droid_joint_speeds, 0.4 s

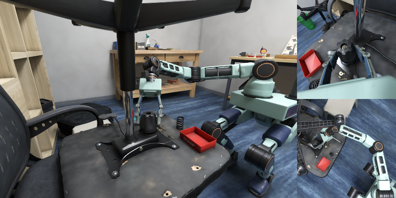R joints 55 100 108 73 106 -70 -46, 706 -49 622, 38 61 -69, 85 -52 1, 66. Torso joints 15. Base. Camera 942 390 886, -45 -83 -33, -88 47 0

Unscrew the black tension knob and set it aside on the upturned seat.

[-0.09, -0.02, 0.04, -0.20, 0.10, -0.14, -0.25, 0.44, 0.000, 0.000, 0.000, 0.000]
